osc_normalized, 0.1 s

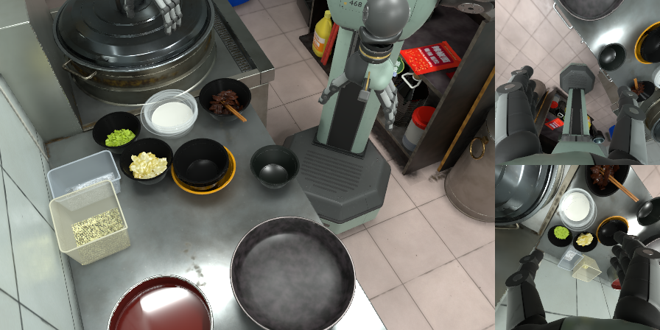R 456 -523 398, 13 1 -99, 8 100 2, 111, tips 0 -66 146, 23 63 147, 0 63 147, -23 63 147. L 559 36 388, 0 0 -100, 0 -100 0, 126, tips 0 76 145, 23 -74 147, 0 -74 147, -23 -74 147. Camera 1235 44 1067, -54 -21 -82, -36 93 0

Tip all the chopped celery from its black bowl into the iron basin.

[-0.017, -0.063, -0.039, 0.019, -0.090, -0.060, -0.52, 0.000, 0.007, 0.000, 0.000, -0.021, 0.000, 0.000, -0.021, 0.000, 0.000, -0.021, 0.000, 0.000, 0.058, -0.004, 0.000, 0.000, 0.000, -1.00, 0.000, 0.000, 0.000, 0.000, 0.000, 0.000, 0.000, 0.000, 0.000, 0.000, 0.000, 0.000]
